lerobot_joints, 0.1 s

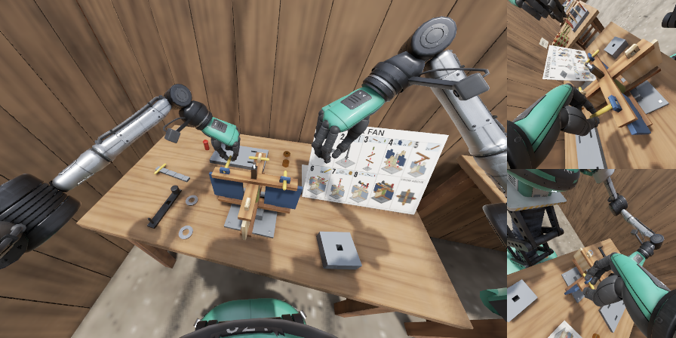R joints 55 51 -26 108 107 -105 -51, 399 -199 335, 0 0 -100, -23 97 0, 11, tips 15 34 124, 24 60 125, 7 60 125, -10 40 66, -21 39 60. L joints 67 30 -56 82 91 -78 -63, 530 46 217, 14 -4 -99, 20 98 -1, 0, tips 16 -37 124, 17 -57 126, 7 -45 63, -11 -43 56, -22 -42 51. Torso joints 276. Base. Head -3 41. Camera 123 -5 591, 68 -4 -73, -6 -100 1
{"right_j1.pos": 55.1, "right_j2.pos": 51.3, "right_j3.pos": -26.0, "right_j4.pos": 107.7, "right_j5.pos": 107.4, "right_j6.pos": -104.6, "right_j7.pos": -50.9, "right_grip.pos": 12, "right_thumb_x.pos": 15.0, "right_thumb_y.pos": 33.6, "right_thumb_z.pos": 124.3, "right_index_x.pos": 24.1, "right_index_y.pos": 60.2, "right_index_z.pos": 125.0, "right_middle_x.pos": 6.6, "right_middle_y.pos": 59.6, "right_middle_z.pos": 125.1, "right_ring_x.pos": -9.7, "right_ring_y.pos": 40.1, "right_ring_z.pos": 66.3, "right_little_x.pos": -21.4, "right_little_y.pos": 38.5, "right_little_z.pos": 60.2, "left_j1.pos": 67.2, "left_j2.pos": 30.1, "left_j3.pos": -56.1, "left_j4.pos": 82.0, "left_j5.pos": 91.4, "left_j6.pos": -77.8, "left_j7.pos": -62.5, "left_grip.pos": 0, "left_thumb_x.pos": 15.7, "left_thumb_y.pos": -36.8, "left_thumb_z.pos": 124.2, "left_index_x.pos": 16.7, "left_index_y.pos": -57.1, "left_index_z.pos": 125.5, "left_middle_x.pos": 6.6, "left_middle_y.pos": -45.5, "left_middle_z.pos": 62.8, "left_ring_x.pos": -10.6, "left_ring_y.pos": -42.8, "left_ring_z.pos": 55.6, "left_little_x.pos": -22.2, "left_little_y.pos": -41.9, "left_little_z.pos": 51.0, "t1.pos": 276.1, "forward.pos": 0.0, "left.pos": 0.0, "turn_left.pos": 0.0, "pan.pos": -3.4, "tilt.pos": 41.5}

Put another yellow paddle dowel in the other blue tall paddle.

{"right_j1.pos": 55.1, "right_j2.pos": 51.3, "right_j3.pos": -26.0, "right_j4.pos": 107.7, "right_j5.pos": 107.4, "right_j6.pos": -104.6, "right_j7.pos": -50.9, "right_grip.pos": 12, "right_thumb_x.pos": 15.1, "right_thumb_y.pos": 33.0, "right_thumb_z.pos": 124.4, "right_index_x.pos": 24.1, "right_index_y.pos": 60.1, "right_index_z.pos": 125.0, "right_middle_x.pos": 6.6, "right_middle_y.pos": 60.4, "right_middle_z.pos": 124.9, "right_ring_x.pos": -9.7, "right_ring_y.pos": 40.1, "right_ring_z.pos": 66.3, "right_little_x.pos": -21.3, "right_little_y.pos": 38.5, "right_little_z.pos": 60.2, "left_j1.pos": 66.9, "left_j2.pos": 30.4, "left_j3.pos": -56.0, "left_j4.pos": 82.4, "left_j5.pos": 91.5, "left_j6.pos": -77.7, "left_j7.pos": -62.5, "left_grip.pos": 0, "left_thumb_x.pos": 15.9, "left_thumb_y.pos": -45.1, "left_thumb_z.pos": 121.1, "left_index_x.pos": 17.9, "left_index_y.pos": -48.3, "left_index_z.pos": 122.5, "left_middle_x.pos": 6.6, "left_middle_y.pos": -45.5, "left_middle_z.pos": 62.8, "left_ring_x.pos": -10.8, "left_ring_y.pos": -43.0, "left_ring_z.pos": 55.2, "left_little_x.pos": -21.6, "left_little_y.pos": -41.5, "left_little_z.pos": 51.1, "t1.pos": 276.1, "forward.pos": 0.0, "left.pos": -0.1, "turn_left.pos": 0.0, "pan.pos": -3.4, "tilt.pos": 41.5}
